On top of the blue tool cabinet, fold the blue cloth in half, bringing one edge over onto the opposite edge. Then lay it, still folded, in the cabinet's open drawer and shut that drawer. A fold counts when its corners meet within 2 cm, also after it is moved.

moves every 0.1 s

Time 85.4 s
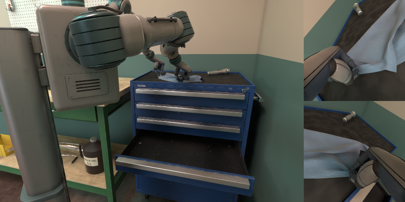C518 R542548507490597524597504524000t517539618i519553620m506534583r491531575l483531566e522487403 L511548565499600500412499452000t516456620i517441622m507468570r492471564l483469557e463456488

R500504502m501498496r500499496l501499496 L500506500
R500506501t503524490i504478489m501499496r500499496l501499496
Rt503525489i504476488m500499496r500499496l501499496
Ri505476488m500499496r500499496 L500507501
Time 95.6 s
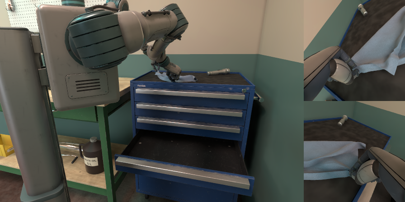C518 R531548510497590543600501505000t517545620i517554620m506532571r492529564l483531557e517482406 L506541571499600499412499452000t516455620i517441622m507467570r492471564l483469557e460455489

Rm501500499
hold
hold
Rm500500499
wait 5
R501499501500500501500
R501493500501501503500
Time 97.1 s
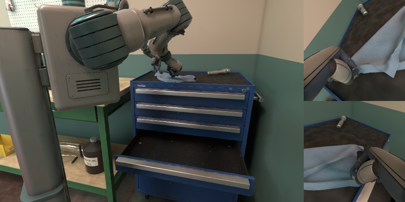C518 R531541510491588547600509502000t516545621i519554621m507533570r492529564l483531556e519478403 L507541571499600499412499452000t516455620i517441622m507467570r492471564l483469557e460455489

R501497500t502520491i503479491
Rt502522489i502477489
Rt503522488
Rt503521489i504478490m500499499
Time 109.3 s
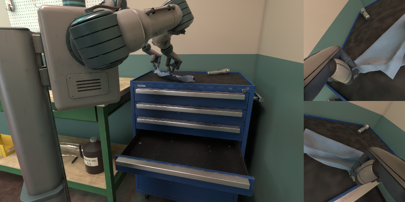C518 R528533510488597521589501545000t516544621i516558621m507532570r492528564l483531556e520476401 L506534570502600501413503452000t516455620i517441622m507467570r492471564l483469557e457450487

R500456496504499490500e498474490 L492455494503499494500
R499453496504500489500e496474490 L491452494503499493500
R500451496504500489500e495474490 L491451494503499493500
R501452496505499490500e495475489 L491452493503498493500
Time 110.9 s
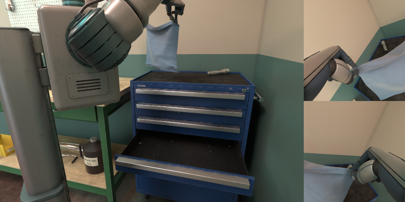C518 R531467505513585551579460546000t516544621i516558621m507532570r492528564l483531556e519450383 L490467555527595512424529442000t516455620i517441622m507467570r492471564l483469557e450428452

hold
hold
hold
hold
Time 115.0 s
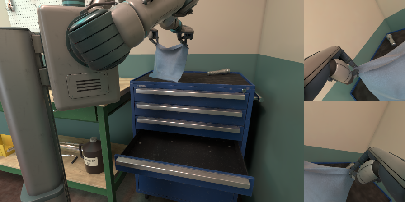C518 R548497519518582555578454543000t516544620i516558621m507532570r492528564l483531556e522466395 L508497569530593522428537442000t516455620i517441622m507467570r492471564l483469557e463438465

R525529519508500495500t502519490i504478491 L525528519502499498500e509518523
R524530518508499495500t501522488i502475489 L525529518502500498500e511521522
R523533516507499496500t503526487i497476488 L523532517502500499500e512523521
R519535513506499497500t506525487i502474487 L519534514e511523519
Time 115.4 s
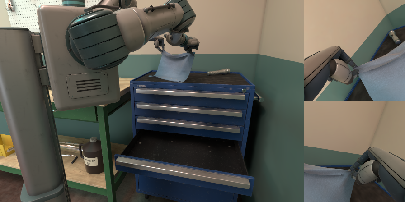C518 R559510528522574563574445538000t511545620i518555621m507533570r492528564l483531556e521479402 L518510578532592525429540442000t516455620i517441622m507467570r492471564l483469557e467447475

R507536506501499500500 L508535506499500502500e509518513
R497535498495498503500 L497535497497500504500e507512506
R490527492491498507500t508522490i504477490 L489527492496500506500
R487518489489498510500t507514494i502485494 L487519489495500508500
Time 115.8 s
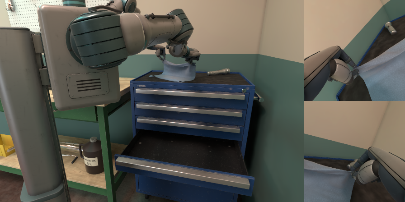C518 R559525528517578560575450543000t510545620i517555621m506533570r492528564l483531556e521486403 L518525578526594521427534441000t516455620i517441622m507467570r492471564l483469557e470453479

R487512489489499510500t507516493i503483493 L487514489495500508500
R488511491491499509500t508520491i504480491 L487512491495500507500
R491509494493499507500t508518493i504482493 L491508494496500505500
R494505496496499505500t508515494i503485494 L494505496497500503500
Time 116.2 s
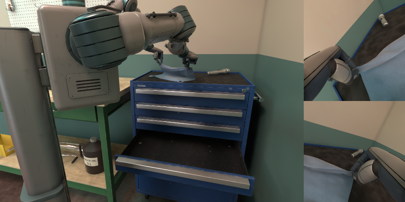C518 R554530524506587549580466550000t509545620i517554621m506533571r492528564l483531556e522484402 L513530574517597514424522439000t516455620i517441622m507467570r492471564l483469557e471453478

R497502498498499502500t507512496i502488496 L497503498
L499501499
hold
Rt506514495
Ri502489496
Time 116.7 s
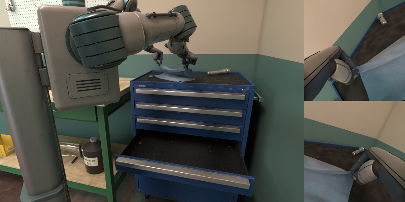C518 R553530523504588547580469551000t510543622i518552620m506533571r492528564l483531556e522484402 L512531573516598513424521438000t516455620i517441622m507467570r492471564l483469557e471453478

Rt507515495
hold
Rt506516494i501489496
hold
Rt505517494
R501495500501501501500i502490496 L501494500501500499500
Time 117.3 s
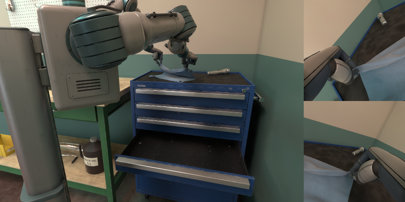C518 R553530523504588547580469551000t511543622i518551620m506533571r492528564l483531556e522484402 L512530573516598513424521438000t516455620i517441622m507467570r492471564l483469557e471453478

R503486501502501501500 L502485501502500498500
R504475502503501501500 L503475502503500496500
R505468503504501501500t505518493i501488495 L504468503504500495500e496490493
R506465502505501501500t506521491i501486494l501500501 L505465503505499494500e496490491
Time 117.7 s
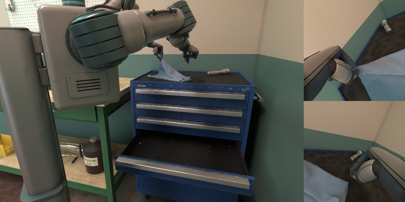C518 R554519525503586552581468548000t512544622i519550619m506534571r492528564l483531556e522481401 L514519574522596518426528439000t516455620i517441622m507467570r492471564l483469557e470449476

R506472501504501501500t506525488i502482491 L506472501504500495500e496491493
R503487500t504500500i499503501m500499504r500501503l501500505 L503487500
Ri499503501m500500509r500502507l500501509
Rm500501511r500502509l500501511
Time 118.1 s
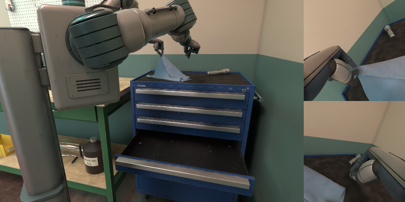C518 R556514525503584554582467547000t513541623i518552620m506533574r492530569l483531562e522478401 L515513575525595521427533440000t516455620i517441622m507467570r492471564l483469557e469447474

R500500501t504511495i501492497m500500506r500501503l500500505 L500500500
Rt502511496i501493498m501499498r500499496l501500496
Rt501506498i500498499m501499498r500499496l501500496
Rm501500503r500500498l501500500 L500500500
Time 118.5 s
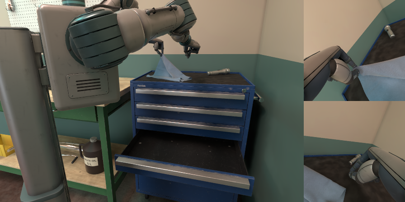C518 R556514525503584554582467547000t514541623i518551620m506533574r492529569l483531561e522478401 L515513575525595521427533440000t516455620i517441622m507467570r492471564l483469557e469447474

Rt501504499i500500499m500501507r499501503l500500505
Rm500501508r499501504l500501506
Rt500505498m500501507r499501504l500501505
Ri500498499r500500502
Rm500501506
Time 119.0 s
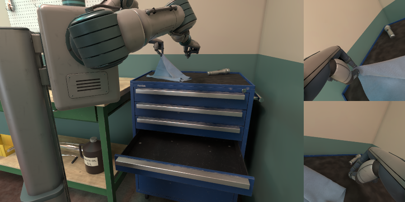C518 R556514525503584554582467547000t515541623i518552620m506534577r491531575l482531567e522478401 L515513575525595521427532440000t516455620i517441622m507467570r492471564l483469557e469447474

Rt501507497i501496498m500501505r500500499
Rt500507497m500501503r500499497l501500499
Rm500500502r500499496l501500498
Rm500500501r500499496l501500498
Ri500497499
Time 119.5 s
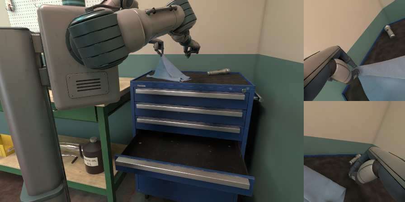C518 R556514525503584554582467547000t515542622i518552619m506534578r492530573l483531565e522478401 L515513575525595521427532440000t516455620i517441622m507467570r492471564l483469557e469447474

Rt500502499i498516503m500502509r500501505l500501506
Rt500504498i498514503m500501506r500501503l500501504
Rm501500504r500500499l500500501
Rm501500500l501500497
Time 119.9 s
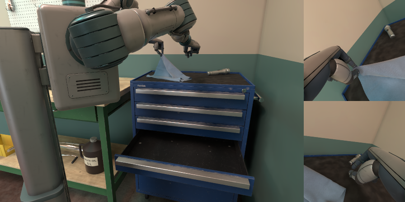C518 R556514525503584554582467547000t517544621i516565622m506534580r492531575l482531567e522478401 L515513575525595521427532440000t516455620i517441622m507467570r492471564l483469557e469447474

Rm501499499r500499496
Rt498502499r500499496l501500498
Rm500499499
Rt498502499
hold
Rt498502499
hold
hold
hold
hold
Rr500500498
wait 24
R497505502501500502500 L499504500500499501500
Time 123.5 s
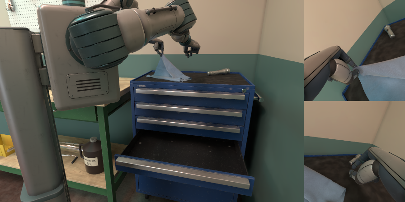C518 R555514525503584554582467547000t516545621i516566622m506534579r492530571l483531564e522478401 L515513575525595521427532440000t516455620i517441622m507467570r492471564l483469557e469447474

R493511504502500505500t498496500i499501500m500500502r499500501l500500502 L497508500499498501500
R488517506502500508500t498488501i499502500m500501505r499501503l500500504 L496511501498498501500
R486521508503500510500t498484501i499503500m500502507r499502505l500500505 L494514502498497502500
R484523509503500511500m500502507r500501503 L493517502498497503500
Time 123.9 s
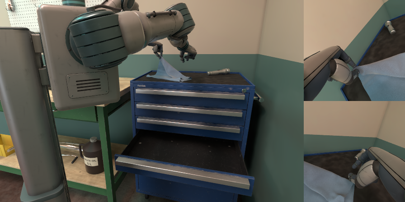C518 R550522528492582557586477546004t515533621i515568622m506535584r491531575l482531567e521482402 L513519575522596519428529437000t516455620i517441622m507467570r492471564l483469557e469448474

R484523509503500511500m500501503r500501503l500501502 L494517501498497503500
R485521508504500510500m500501502r500500502l500501502 L495515500498496502500
R487519507503500508500l500501502 L495512500498497502500
R491514504502500506500l500501502 L496509500499498502500
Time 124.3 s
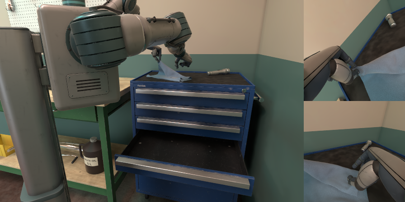C518 R543530531481578560588487545009t514528622i515569622m506536587r491531578l482532569e520487405 L510525575518597517430525433000t515455620i517441622m507467570r492471564l483469557e471450475

R495508503501500504500 L497505501
R497504501 L499503501
L500501500
hold
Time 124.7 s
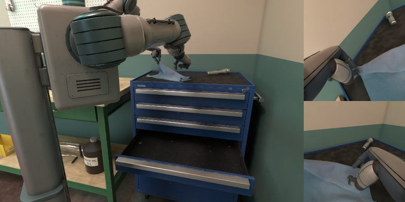C518 R542532531479577560588489545009t514528622i515569622m506537587r491531578l482532570e519489405 L510526575517597517430524432000t515455620i517441622m507467570r492471564l483469557e471451476

hold
hold
hold
hold
Rt501500500
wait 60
R503504496503499499500t500497500i500503500e508502494 L503507503499500500500e505507503
R507509491505499497500 L506514505
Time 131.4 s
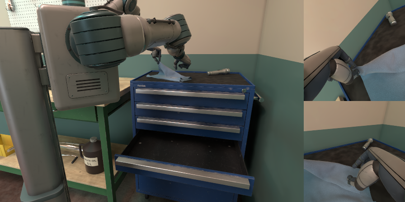C518 R542532531479576561588488546010t515528622i515569622m506537587r491531578l482532570e521489404 L510527576517597517430524432000t515456620i517441622m507467570r492471564l483469557e472452476

R511514487507498496500 L509521507499500501500
R512516484508498496500 L511525508499500501500
R510517483508498497500 L510526509499499501500
R509517484507497496500 L509525508499500501500
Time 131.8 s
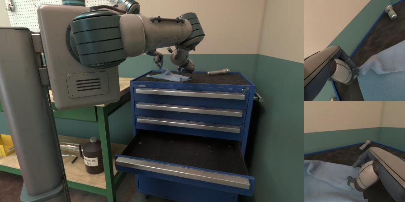C518 R547538525481570569586478546014t515525622i515571622m506537587r491531578l482532570e529490396 L514537579516598515430522432000t516456620i517441622m507467570r492471564l483469557e474459481

R506514490505498497500 L507520506499500501500
R504512494503499499500 L504517503
R502511498 L502513501
R501510499 L499511501
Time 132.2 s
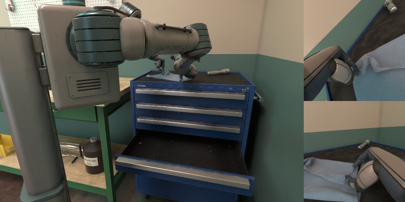C518 R550544522481567572585474546014t515525622i515571622m506537587r491531578l482532570e533497392 L516545581515598514430520431000t516456620i517441622m507467570r492471564l483469557e475465485

R499506500 L499507500
hold
hold
R500500500
hold
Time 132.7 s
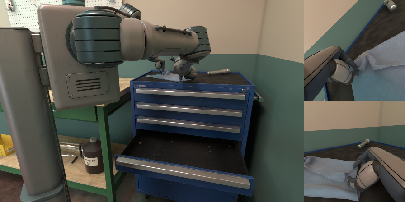C518 R550546522481567572585474546014t515525622i515571622m506537587r491531578l482532570e533498392 L516547581515598514430521431000t516456620i517441622m507467570r492471564l483469557e475465485

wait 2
R500501500 L500501500
L500502500
R500501500
L500502500
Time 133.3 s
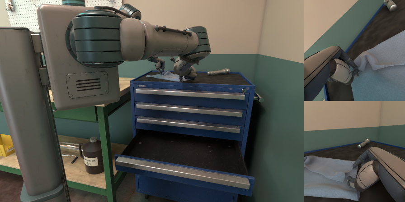C518 R549546522481567572585474546014t515525622i515571622m506537587r491531578l482532570e533499393 L516547581515598514430521431000t516456620i517441622m507467570r492471564l483469557e475465485

R500501500 L500503500
R502501500 L502503500
R505502500 L505502500
R509502501 L509503501
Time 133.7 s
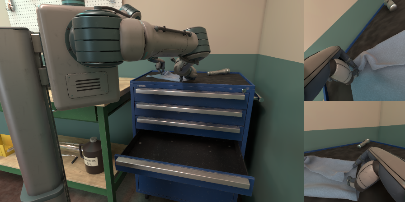C518 R550546522481567572585473546014t515525622i515571622m506537587r491531578l482532570e533499393 L517547581515598514430521431000t516456620i517441622m507467570r492471564l483469557e475466485

R513502501 L513503501
R515501501i500500501 L515503500
R518502501 L517503500
R519502501i500499500 L518503501
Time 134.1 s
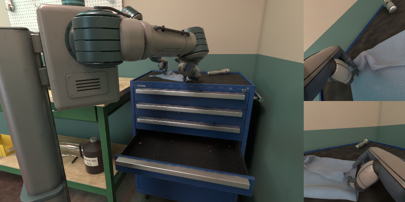C518 R556547522481567572585474546014t516525621i515572623m506537587r491531578l482532570e531499394 L522547581515598514430521431000t515456620i517441622m507467570r492471564l483469557e476469485

R519502501i500498500 L520503501
R519502501t498499501 L520503501
R519502501t497499501 L519503501
R519502501t496499501 L519503501
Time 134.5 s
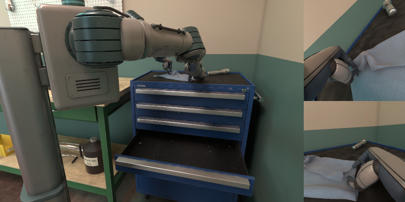C518 R564547522481566572585474546013t517525622i515570623m506537587r491531578l482532570e529499397 L530547582515598514430521431000t515456620i517441622m507467570r492471564l483469557e479473485

R519503501 L519503502
R519504501t495499500 L518504502
R519504501t494498500 L517504501
R514501502t493498500 L514503501
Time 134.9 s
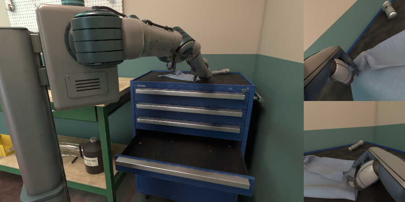C518 R572547522481566573585473546012t519526622i515570623m506537587r491531578l482532570e521500404 L538547582515598514430521431000t515456620i517441622m507467570r492471564l483469557e480479486

Rt492498500 L508503501
hold
Rt495499500
Rt495499500
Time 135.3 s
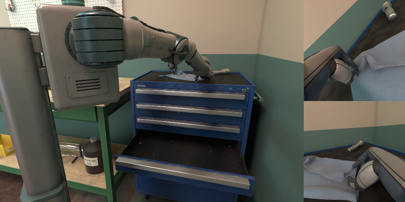C518 R573546523481566573584473547013t515525622i515570623m506537587r491531578l482532570e519501405 L539547582515598514430521431000t515456620i517441622m507467570r492471564l483469557e480480486

R500505499 L499503500
R496505496 L496503497
R491505493 L492503494
R486502491 L488503490
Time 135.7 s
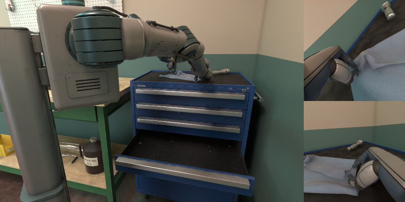C518 R571547521482567572585474546007t516531621i515570623m506537587r491531578l482532570e526499400 L537547580516598515430521432000t515456620i517441622m507467570r492471564l483469557e481477485

R483500489t494492501 L484503488
R482501488t494490502 L482503487
R481502488t495490502 L481503487
R482502489t495490502 L482503488
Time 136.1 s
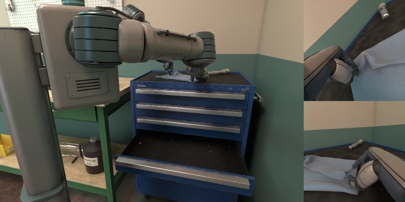C518 R564547515482567572585473546009t514529621i515570623m506537587r491531578l482532570e536502388 L530547574516598515430521431000t515456620i517441622m507467570r492471564l483469557e479467482

R485503490t496489502 L485503489
R489503492t496489501 L489503492
R492503495t496489501 L493503495
R495502499500500499500
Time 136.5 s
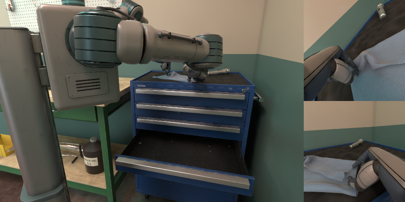C518 R560546512482567572585473546012t515526622i515570623m506537587r491531578l482532570e539504382 L526547571516598514430521431000t515456620i517441622m507467570r492471564l483469557e478462480

Rt496490501
R499503501
hold
R499500501t496489501i500502500 L500501501
R499493501 L500497501
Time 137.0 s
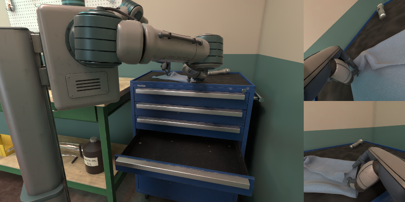C518 R560546512482567572585473546017t514522622i515571623m506537587r491531578l482532570e540504382 L526547571515598514430521431000t515456620i517441622m507467570r492471564l483469557e478462480

R499491501t496490501 L500496501t503479489i504526489m500500501r499500500l500500502
R500494500t499497501 L500497500t501495496i501512496m500500503r499499505
R500497500t503506500 Lt500514501i499494500m500498509r499499506l500499508
Rt504508499 L500499500t499520502i498488501m500498510r500498512l500499512
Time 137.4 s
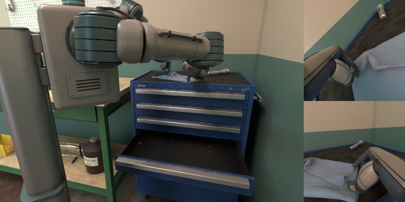C518 R560544512482567572585473546021t513518623i515572623m506537587r491531578l482532570e540502381 L526546571515598514430521431000t516461620i516441621m507467575r491471570l483469561e477461479

Rt503507499 Lt500522503i499484502r500498509
Rt502504499 Lt500513501i499490501m500499504r500498506
Lt500504500i500497500m500499503
Lm500499503l500499502
Lm499499503
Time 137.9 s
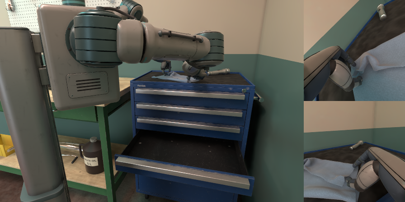C518 R560544512482567572585473546016t515523622i515572623m506537587r491531578l482532570e540502381 L526546571515598514430521431015t515477622i515428623m506464584r492468578l482468570e477461479

Lm499499503
hold
Lm500499502
Lm500500502
R500497500499500500500 L499495499
R500490500496500499500 L498487498
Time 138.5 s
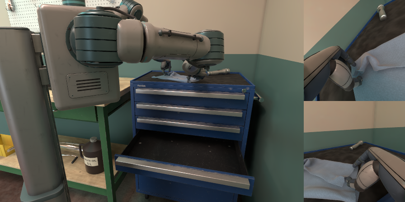C518 R560543512482568571584473546016t515523622i515572623m506537587r491531578l482532570e540501382 L526545571515598514430521431015t515477622i515428623m506464587r492468578l482468570e477461479

R498483501493500498500 L494479495500500501500
R496479501490500497500 L486475490499500502500e497482484
R495481501487500496500 L477478484497500504500
R495487501486499497500 L469487478495501506500
